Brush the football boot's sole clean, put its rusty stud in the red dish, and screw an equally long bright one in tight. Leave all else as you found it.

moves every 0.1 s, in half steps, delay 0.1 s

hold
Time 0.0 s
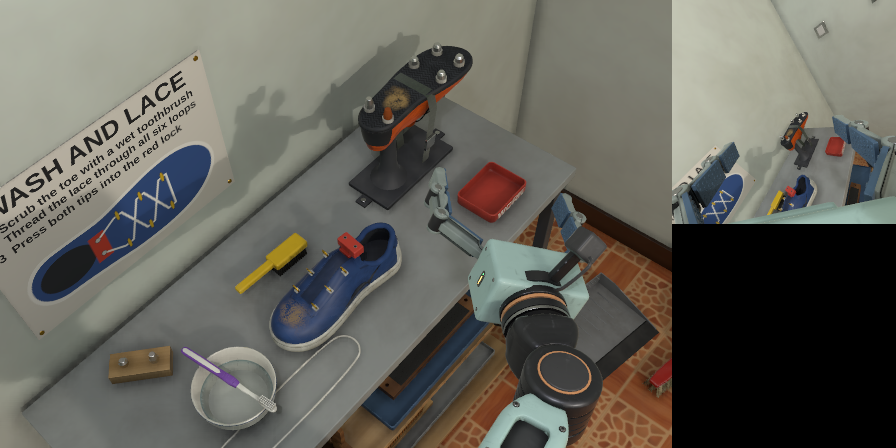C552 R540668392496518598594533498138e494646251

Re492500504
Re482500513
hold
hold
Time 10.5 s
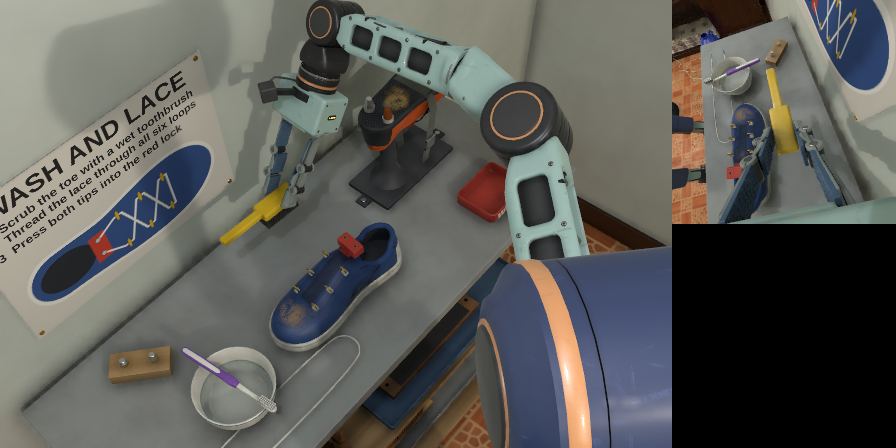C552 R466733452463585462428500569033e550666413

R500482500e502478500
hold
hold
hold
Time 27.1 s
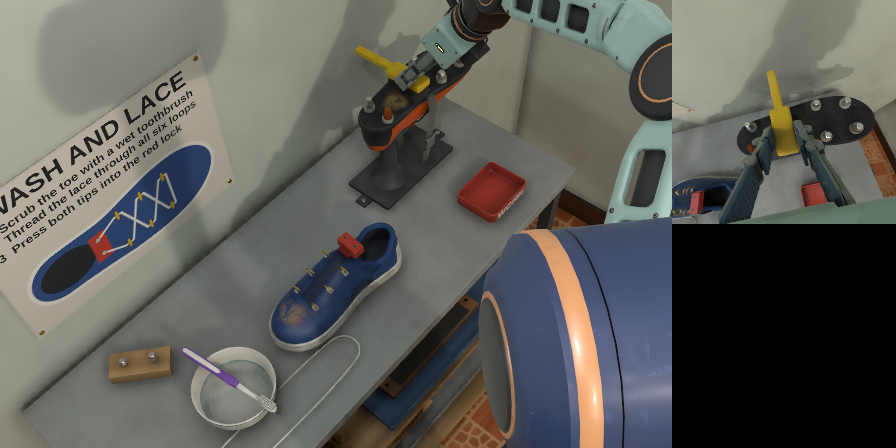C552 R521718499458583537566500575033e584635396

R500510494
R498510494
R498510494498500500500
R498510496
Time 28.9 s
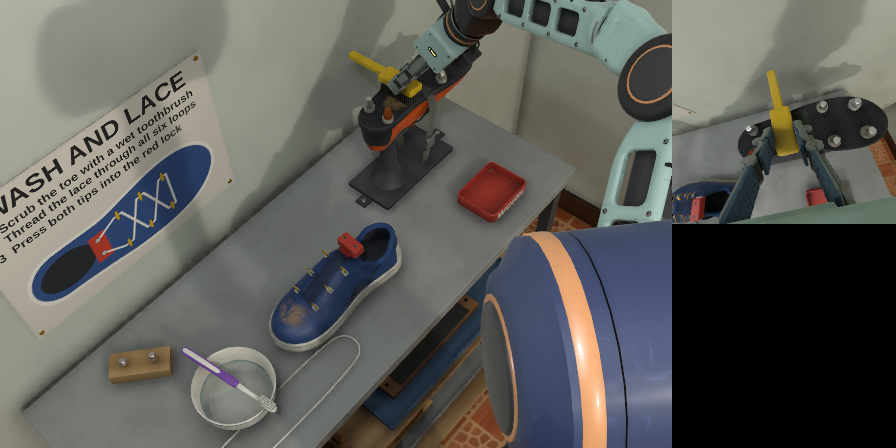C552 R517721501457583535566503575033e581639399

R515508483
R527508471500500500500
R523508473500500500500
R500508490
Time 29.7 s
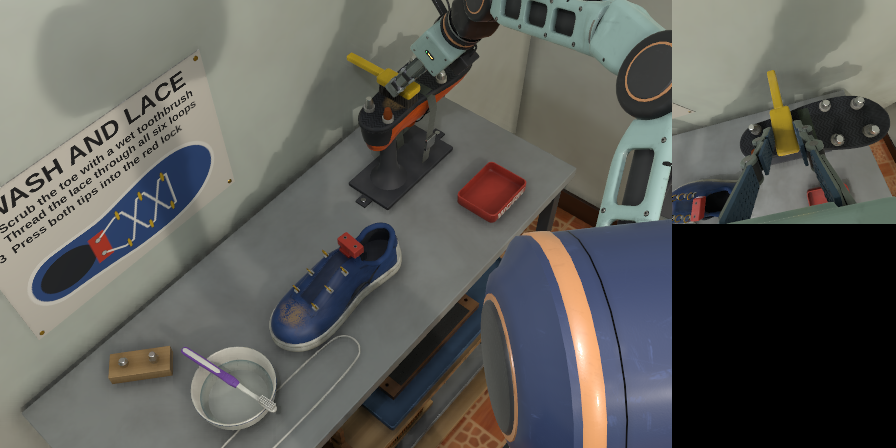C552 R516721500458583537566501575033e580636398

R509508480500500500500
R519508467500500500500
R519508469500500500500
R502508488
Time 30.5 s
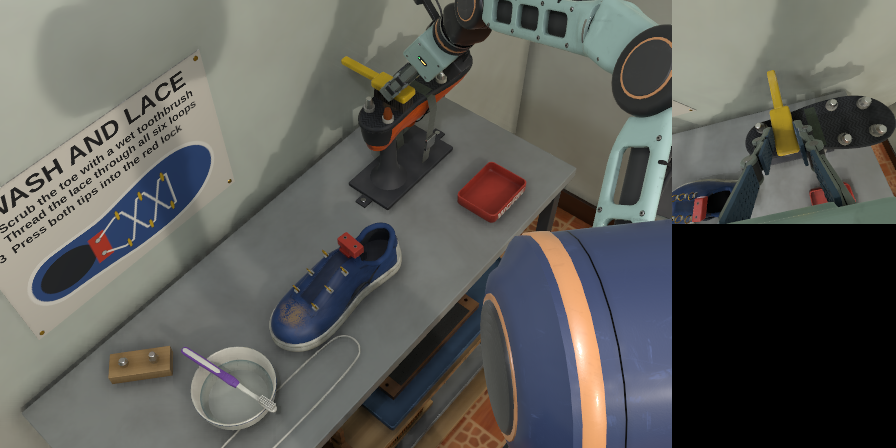C552 R514721497459583538566499575033e579633397

R513508484502500500500
R527508473500500502500
R527508477
R506508496498500498500
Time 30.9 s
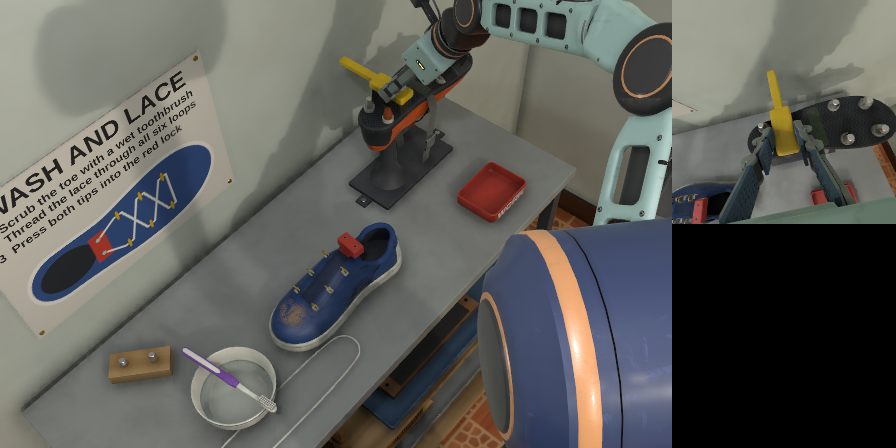C552 R515721495458582539566498575033e580631395

R484508515498500496500
R473508523498500496500
R473508523
R484508515
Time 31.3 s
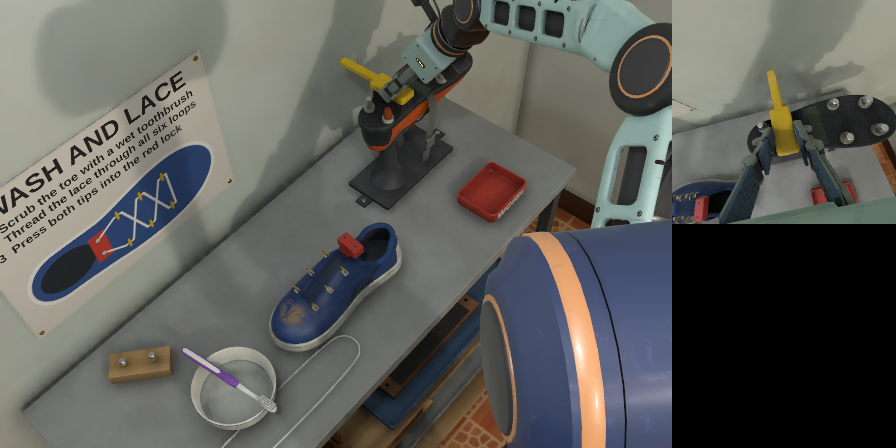C552 R514721496459583538566498575033e578632396

hold
R498508502
hold
R498502502498498498500
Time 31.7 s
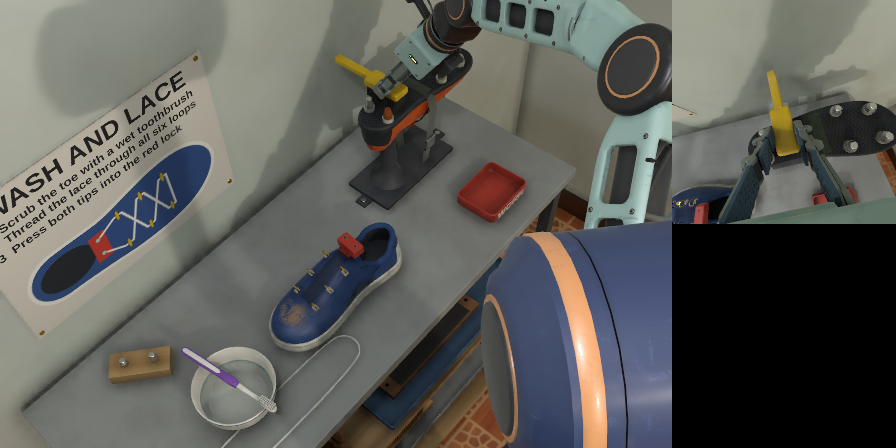C552 R512721498459583538566498575033e576633397

R498482500498490494500
R496458498498478490500
R494436492496462488500
R490432488493446484500
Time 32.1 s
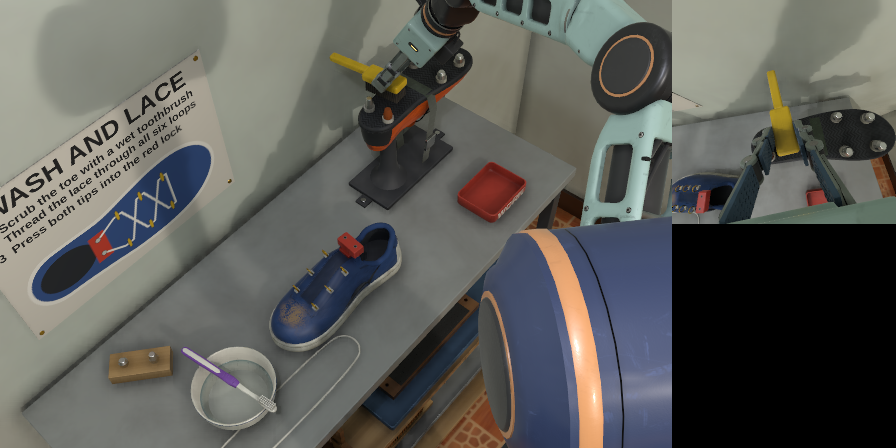C552 R511715498459586531556496583033e575633398

R483450481494438486500e469542535
R475474473492436490500e459556541
R469500467492434494500e449562542
R461518459492432498500e437566540
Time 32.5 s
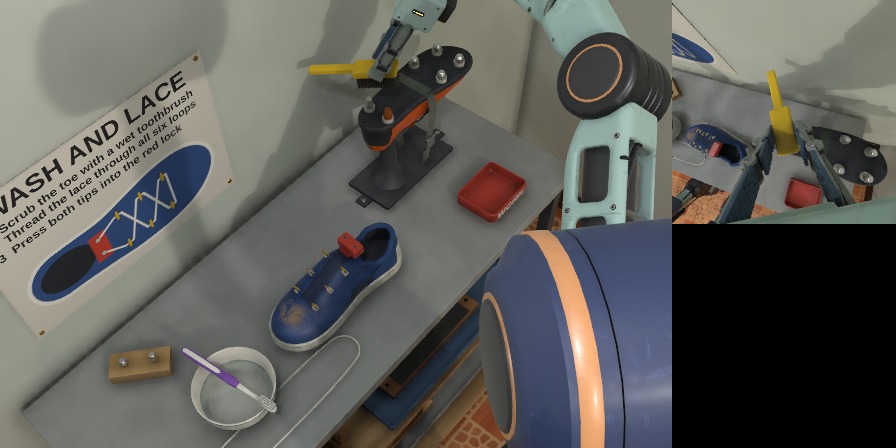C552 R507706493459591507513498599033e568642405

R459528457492434502500e429570534
R456528455492434504500e415578529
R456528455494440508500
R456530453494446510500
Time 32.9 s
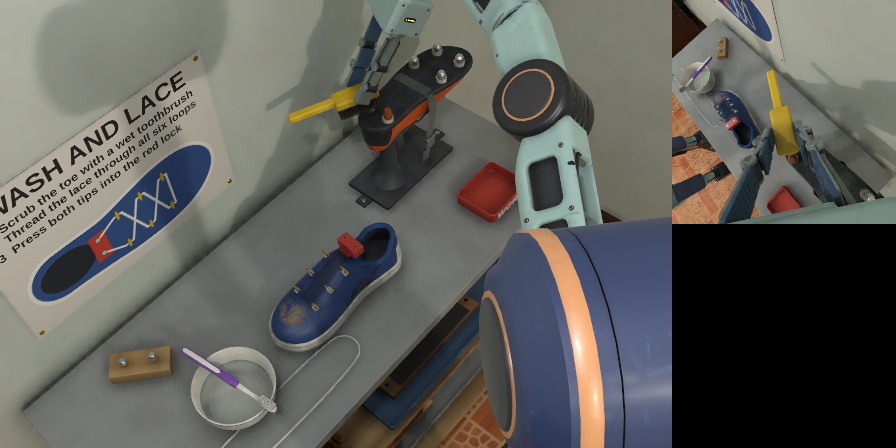C552 R498711484459590482464503593033e553657412

R452532448492452512500
R442538440492458512500
R436542438494468510500
R440544438498482506500
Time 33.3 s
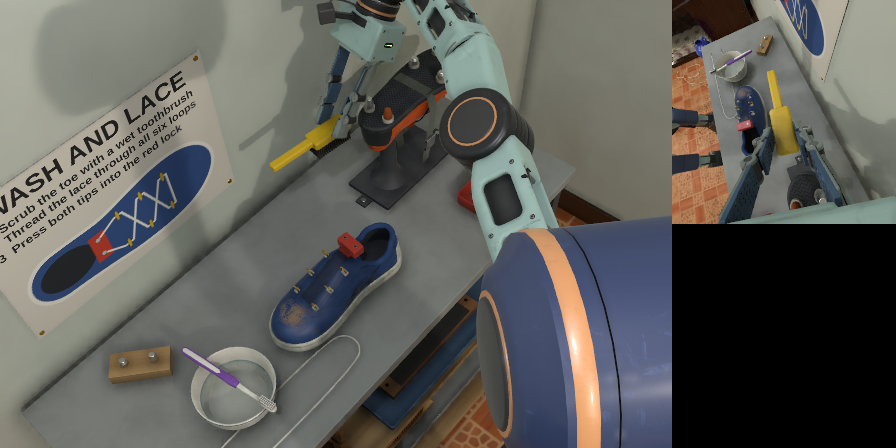C552 R486719472461585463434502575033e538668414

R444554442498492506500
R450566450498496504500
R457580459500498502500
R465590467
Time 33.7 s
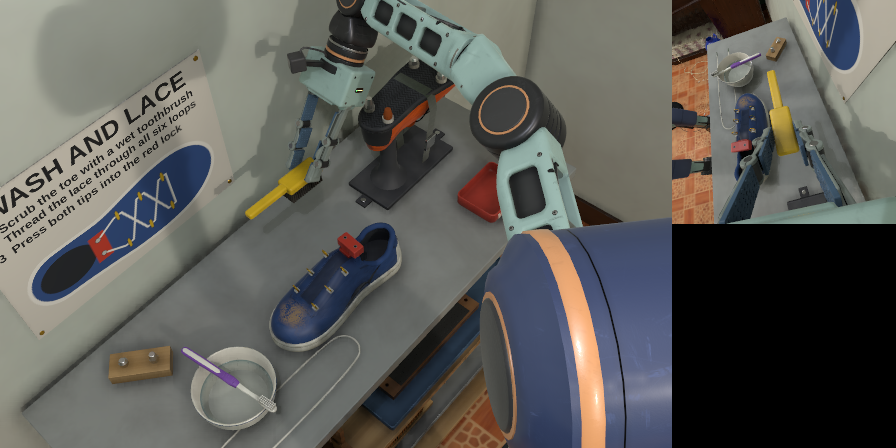C552 R474732460462583459428501569033e547664414

R473596473500500502500
R475598475
R477594479
R481588483e494546504
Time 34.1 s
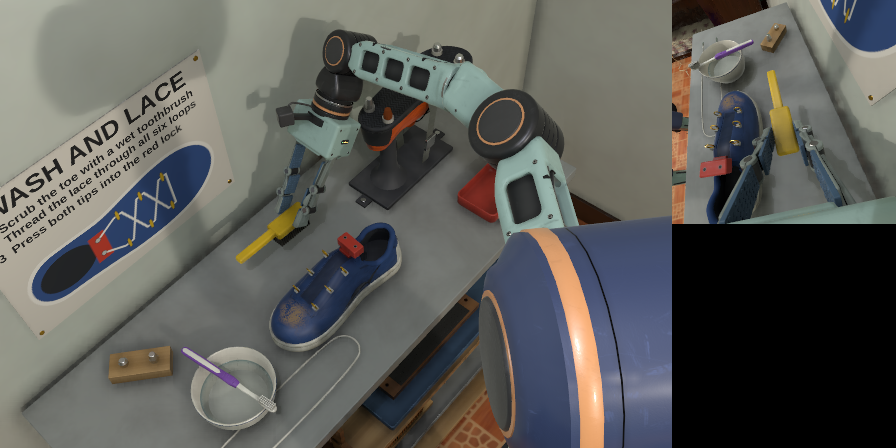C552 R468753453461582459428501569033e547671415

R488578488e494546504
R496554496
R500532500
R502516500
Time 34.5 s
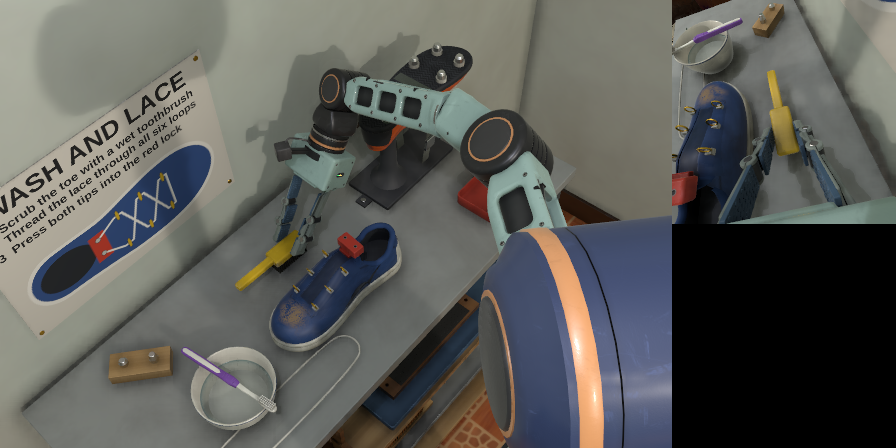C552 R466768451461583459428500569033e546680416

hold
hold
R500502500500500500517
hold
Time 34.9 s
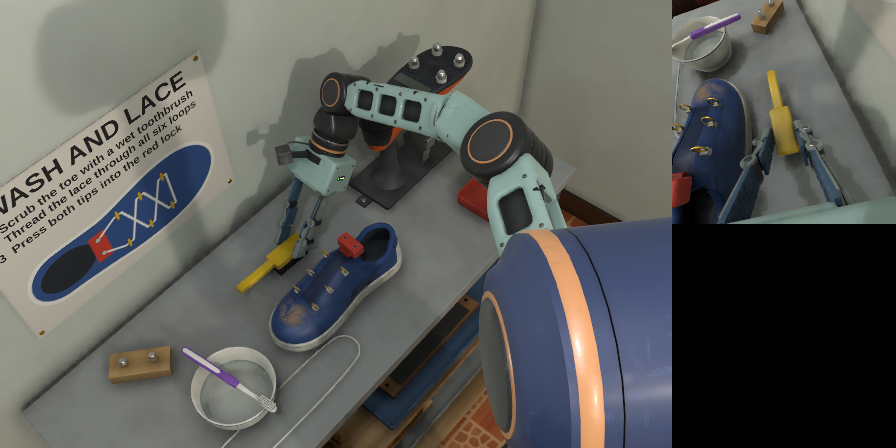C552 R466769451461583459428500569033e546681416

hold
hold
R500498500
hold
hold
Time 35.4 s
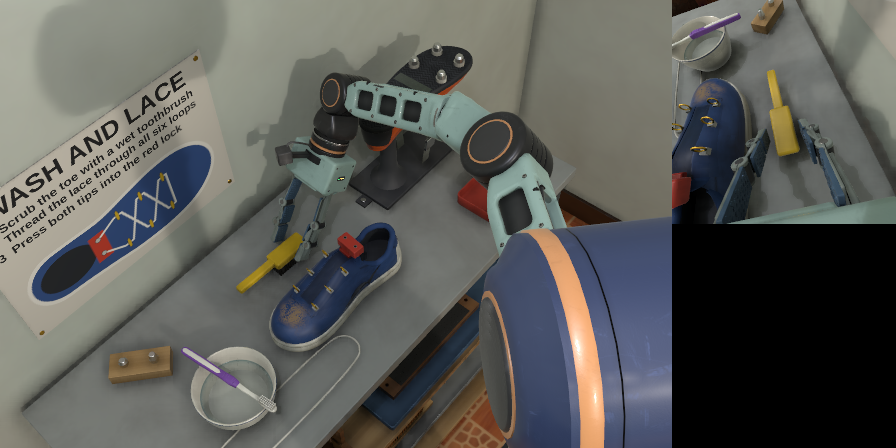C552 R466769451461583459428500569050e546681416

hold
R500476502500502496500
R504448504502506494496
R512422510504510488500
R525408519505514484493
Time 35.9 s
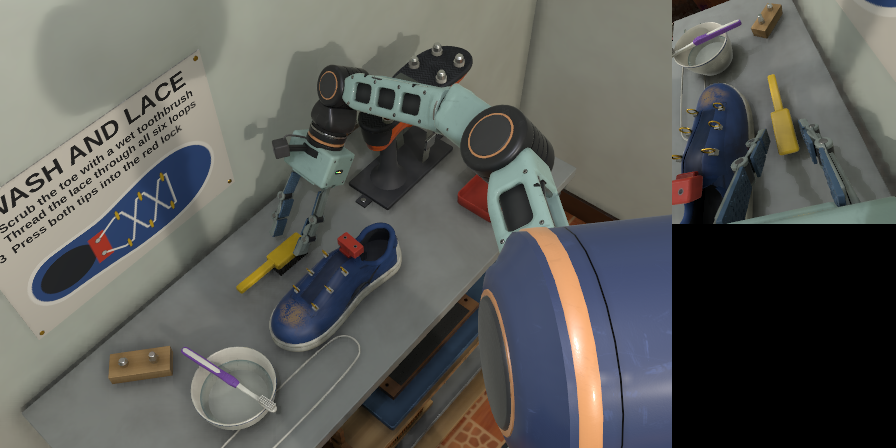C552 R466764452462584461429501571049e546676416

R533406527505518480500e510428486
R545410535505520478496
R553416542507520478500
R558418546509522478496
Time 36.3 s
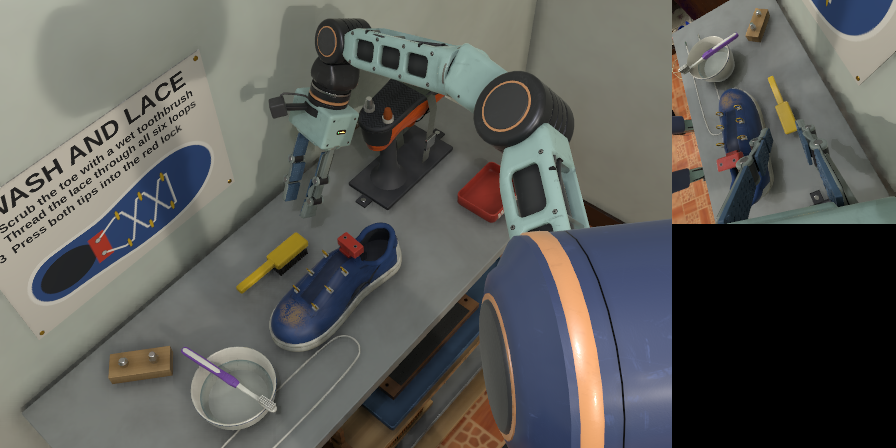C552 R474744458470590469440507580038e548660413

R560424546509522478500
R562428550509522480500
R562428550511524480500
R562428548511524480496
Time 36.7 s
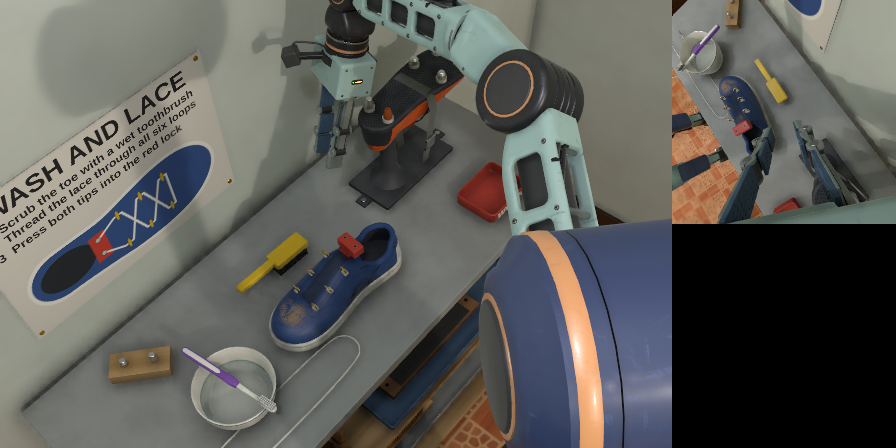C552 R487726468481596481456509589034e548648409

R560436548511522482500e492486492
R560454550511522482500
R562488550513522484500
R558518546514520486500
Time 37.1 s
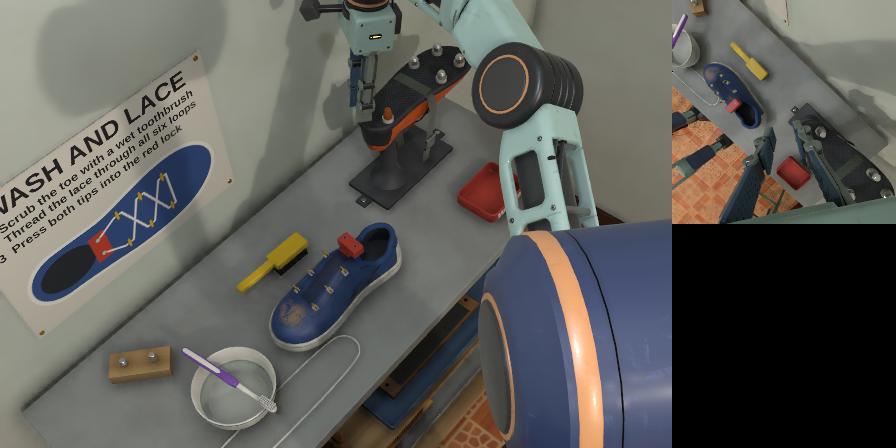C552 R501712479492599492474506596030e546644407

R541534533510514490500
R521534517506508494500
R506522506
R502506502
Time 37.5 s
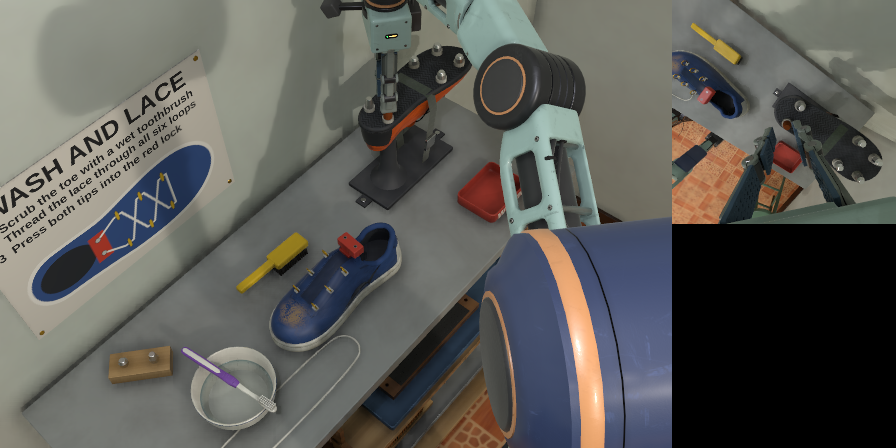C552 R510718487499600499485501599030e547645407

hold
hold
R500508502500536500500
R500516504500572500500
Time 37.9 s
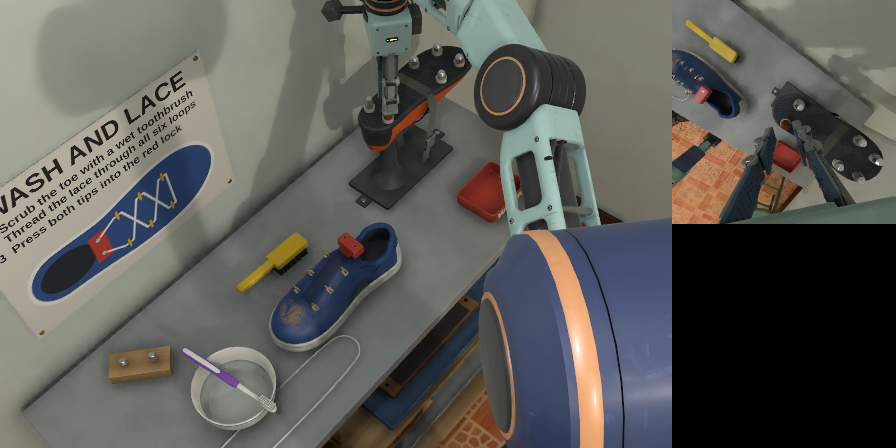C552 R510719487500600500489500599030e547645407

R500522504500582500500e498504502
R500524502500582500500e500506504
R502524502500582500500
R500522500500578500500
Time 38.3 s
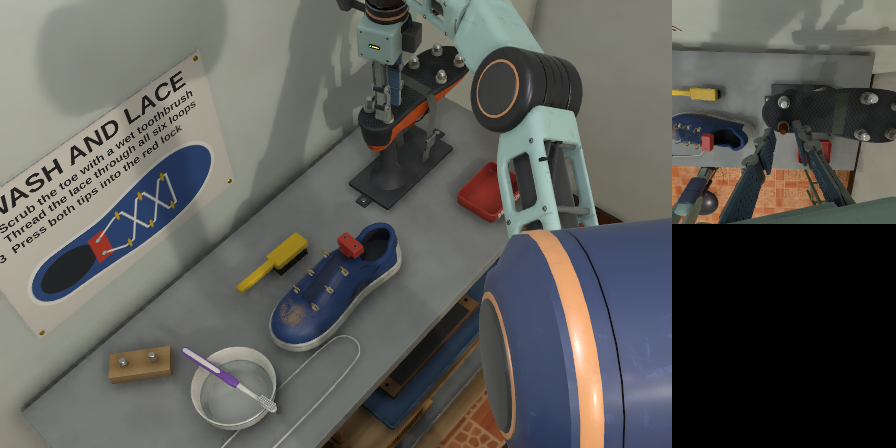C552 R510724488500600500549500587030e546646408

R500514500500550500500
R500508500500516500470
hold
R500502500
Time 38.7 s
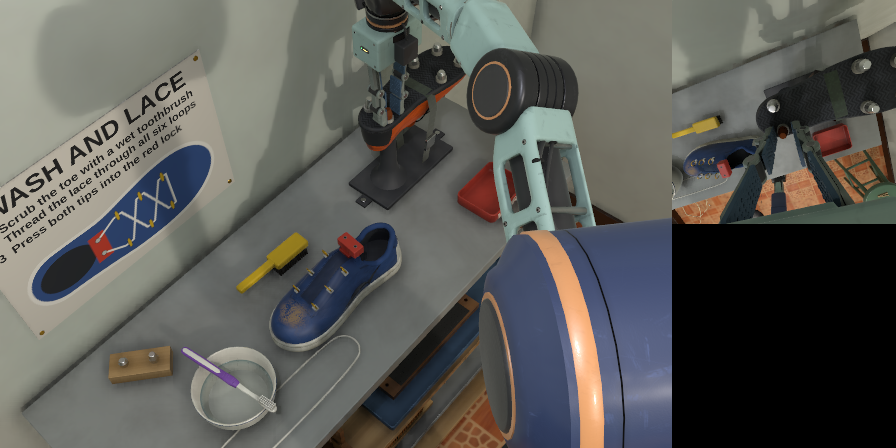C552 R510727488500600500573500568022e545646408

hold
hold
hold
hold
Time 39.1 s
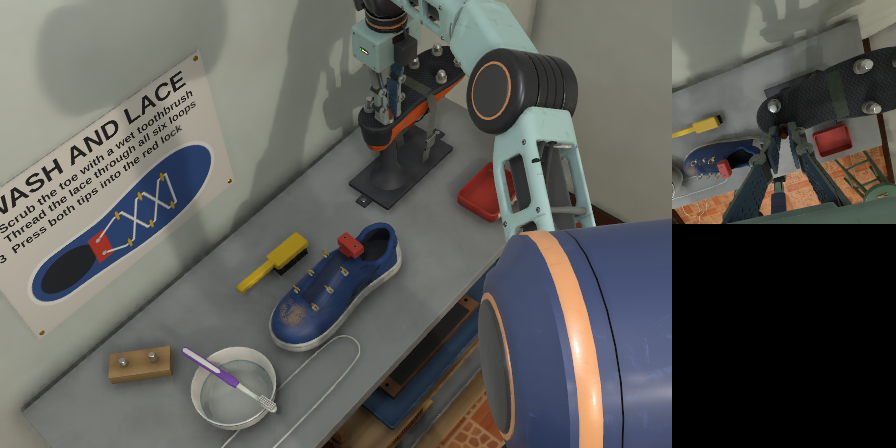C552 R510727487500600500573500569014e545646408

hold
R502500502500452500500
R502500502500404500500
R502500502500384500500e516512505
R502500500500384500500
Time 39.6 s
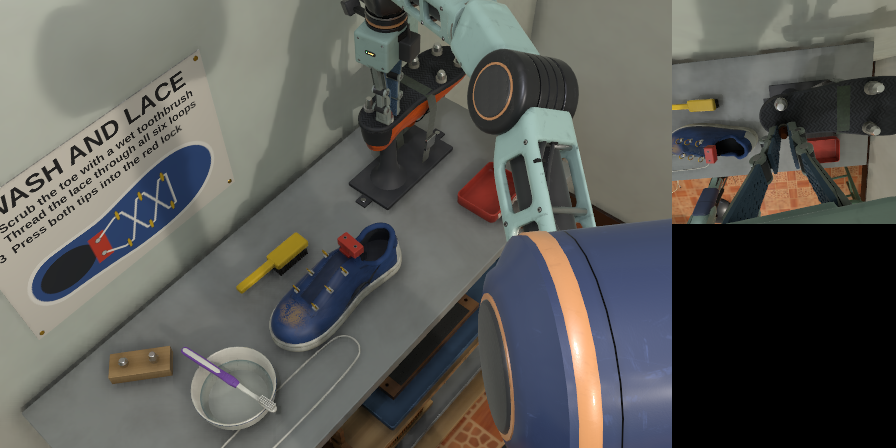C552 R510727488500600500544500590014e546647408

R502500500500386500500
R504500500500388500500
R504500500500386500500
R504500500500386500500e514512506
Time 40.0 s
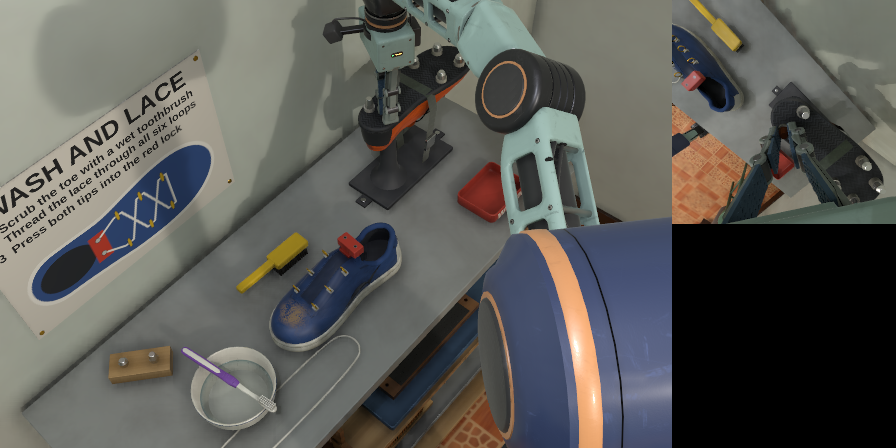C552 R510727488500600500459500591014e548649409

R504500500500384500500
R504500500500386500500
R504500500500384500500
R504500500500394500500e512510504
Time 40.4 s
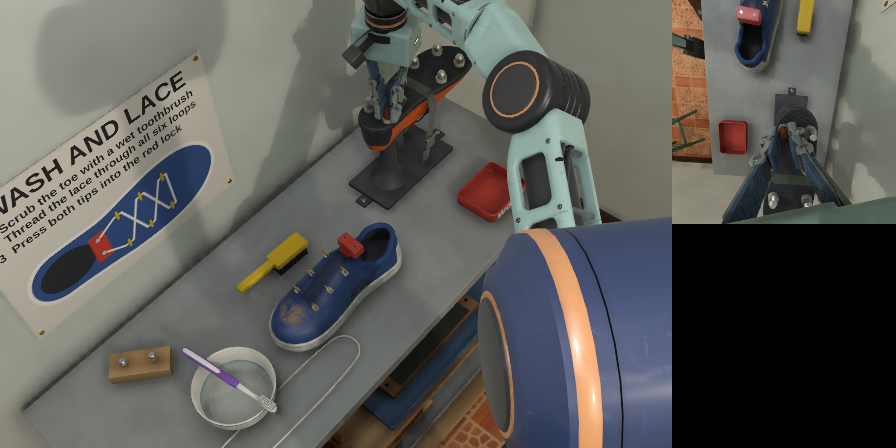C552 R510727488500600500404500527014e550651410

R504500500500436500500
R504500500500478500500
hold
hold
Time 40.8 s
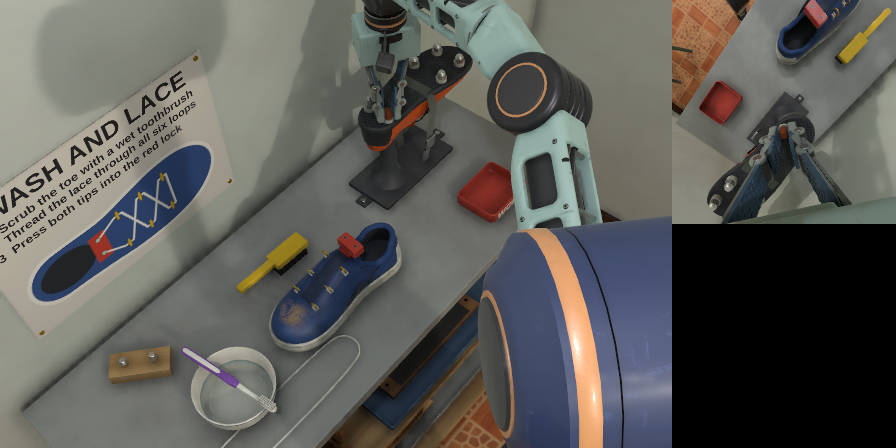C552 R510727488500600500403500477014e551652411

R504500500500456500500
R504500500500412500500
R504500500500398500500
R504500500500398500500e510512504
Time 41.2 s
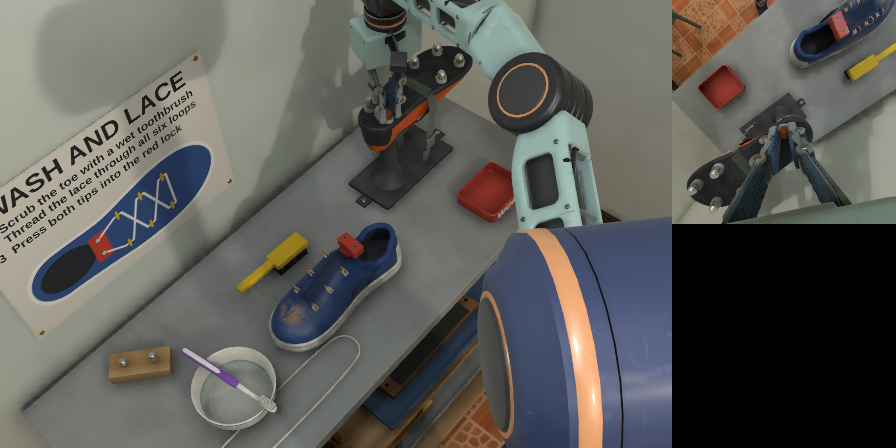C552 R510727488500600500416500446014e552653411

R504500500500394500500
R504500500500394500500
R506500500502394500500
R506500500500398500500e512508502
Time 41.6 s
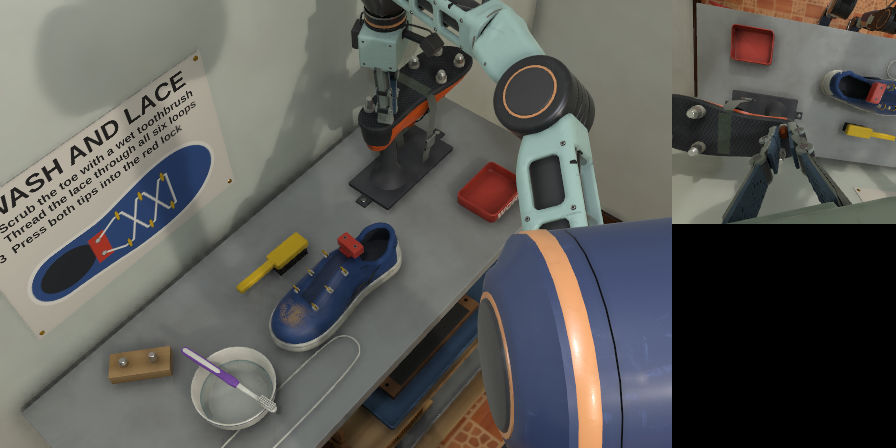C552 R510727488500600500480500402014e553655412

R506500500500394500500
R504500500500396500500
R504500500500396500500
R504500500500396500500e510514502
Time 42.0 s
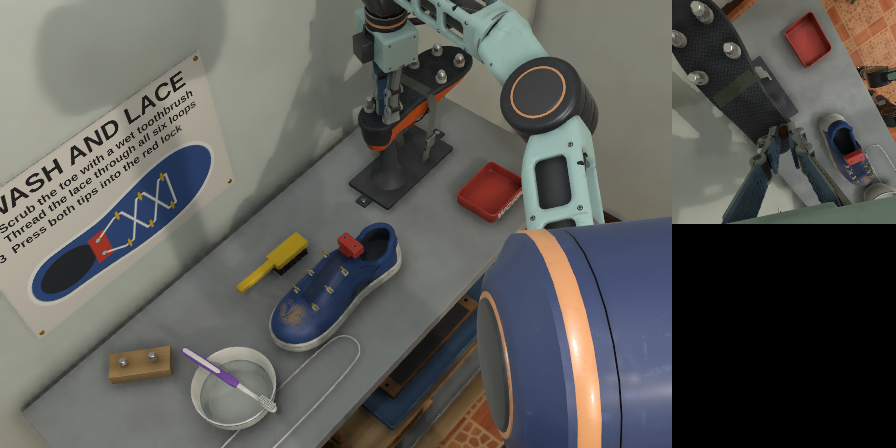C552 R510726488500600500556500417014e555656412

R506500500502396500500
R506500500500396500500
R504502500500394500500
R504502500500402500500
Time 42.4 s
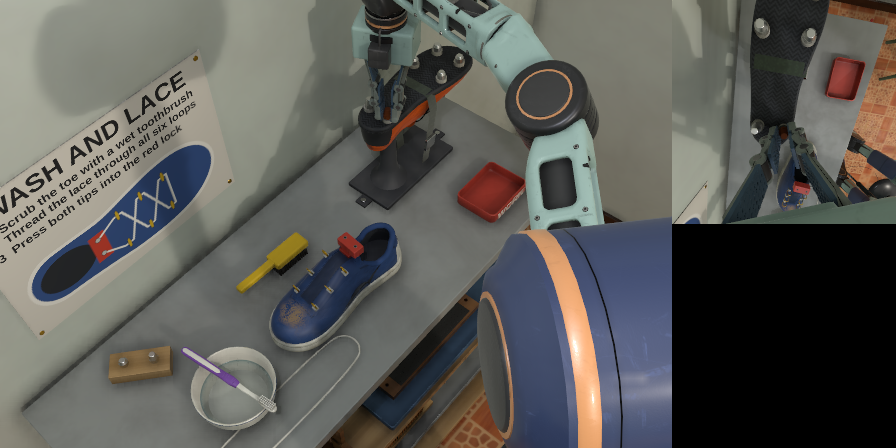C552 R510726488500600500598500481014e556658413

R504502500500440500500
R504502500500480500500
hold
hold
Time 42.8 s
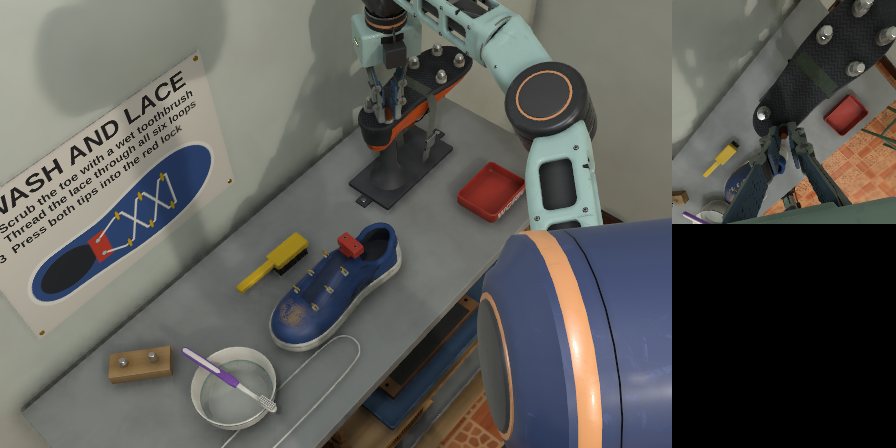C552 R510726488500600500596500529014e556659413

R502502500500502500511
R502502500500510500500
R500500500500546500500e500502502
R496498498500586500500
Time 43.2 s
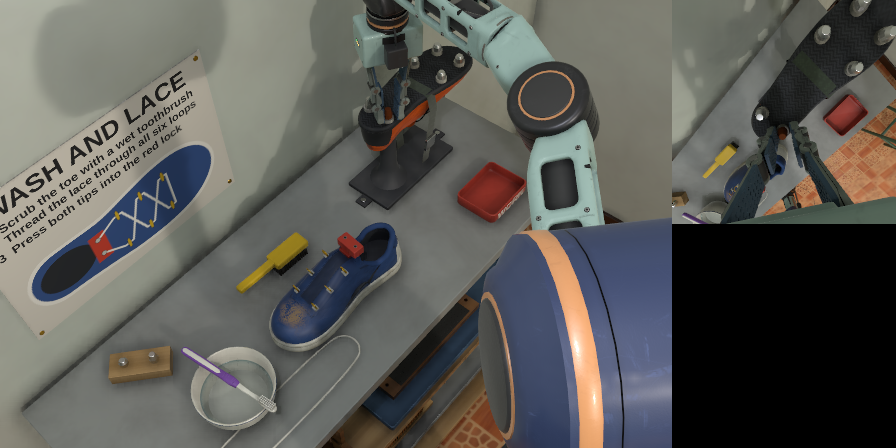C552 R510727488500600500597500526026e556659413

R498500500500604500500
R498500500500612500500
R500500500498610500500e494498500
R500498500498608500500
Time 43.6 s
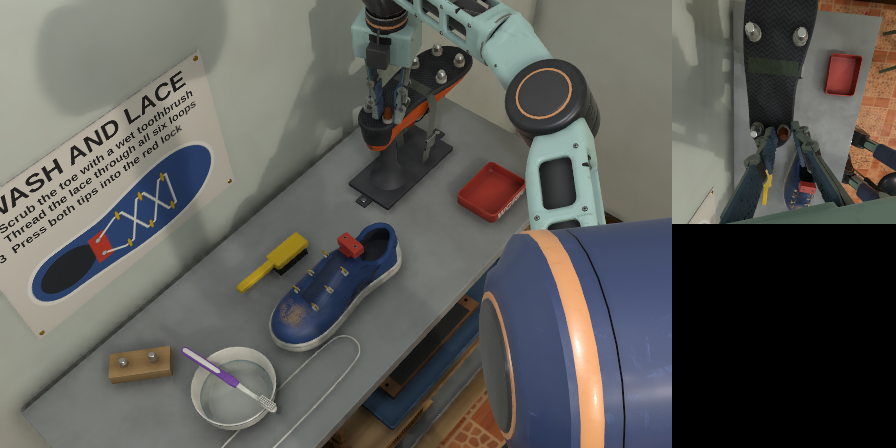C552 R510727488500600501589500454025e556657412

R500500500500606500500
R498500500500610500500
R498500500500610500500e494496498
R500500500500608500500
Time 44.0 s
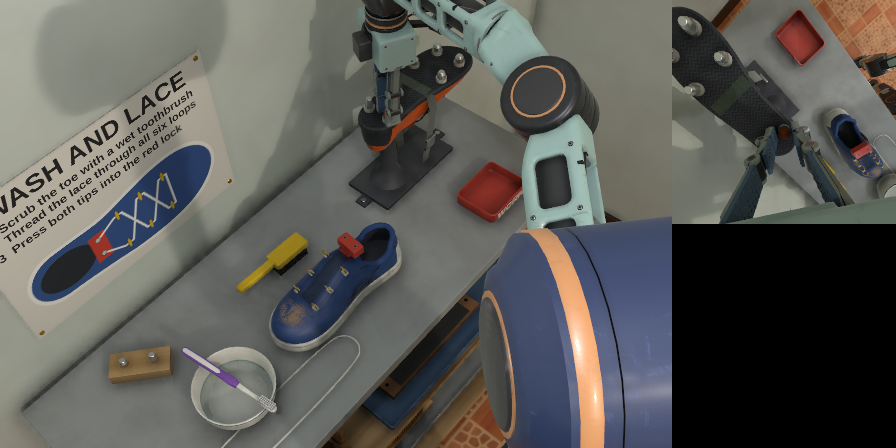C552 R510727488500600500526500403025e554655412

R500500498498610500500
R500498500498608500500
R500500500500608500500e496494500
R500500500500608500500
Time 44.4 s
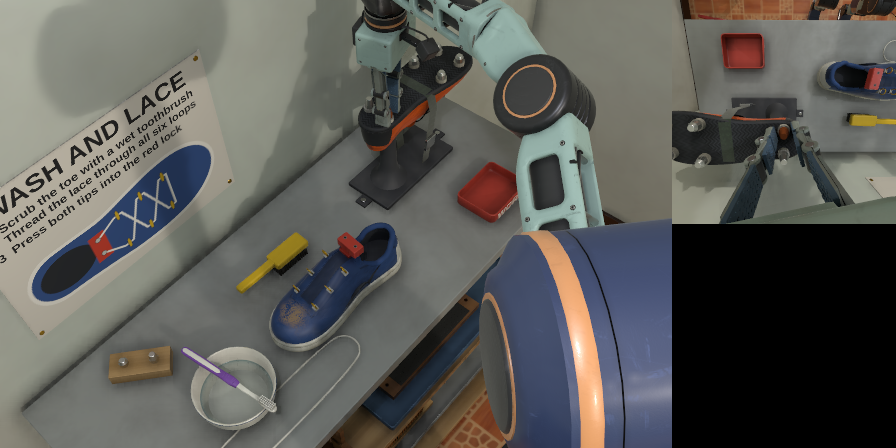C552 R510727488500600500447500415025e553654411

R500500500500608500500
R500500500500610500500
R500500500500608500500
R500500500498610500500e492498498
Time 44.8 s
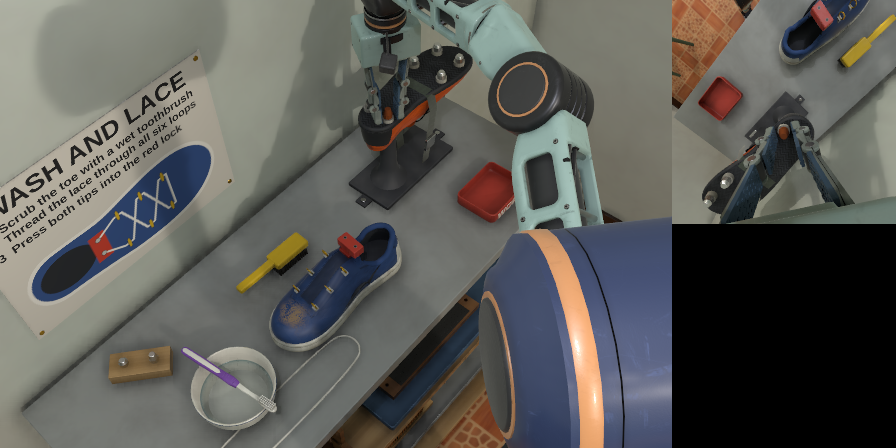C552 R510727488500600500402500481025e551651410

R498498500498608500500
R500500500500608500500
R500498500500606500500
R500500500500608500500e496494496
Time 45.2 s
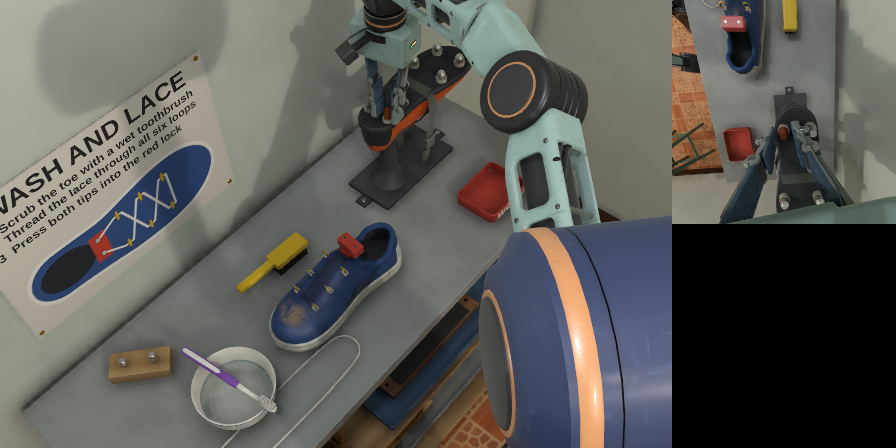C552 R510727488500600500420500561025e549650410

R500500502500608500500
R500500500500602500475
R500498500500562500500
R500500500500524500500
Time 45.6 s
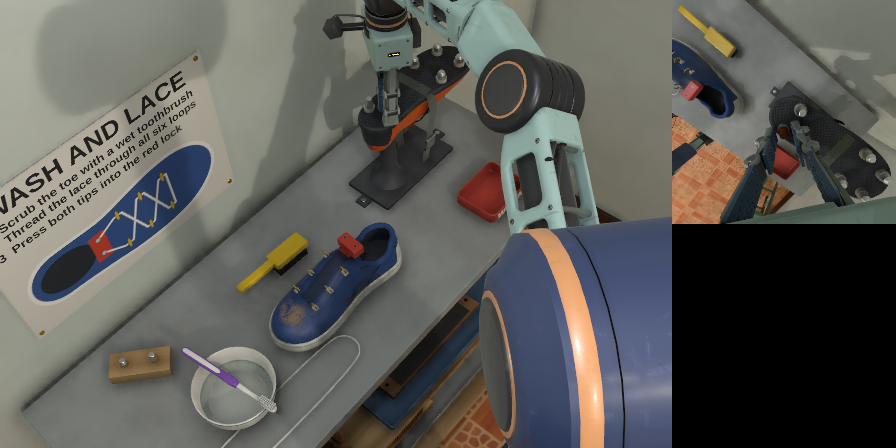C552 R510727488500600500488500599025e547648409

hold
hold
hold
R500500500500492500500
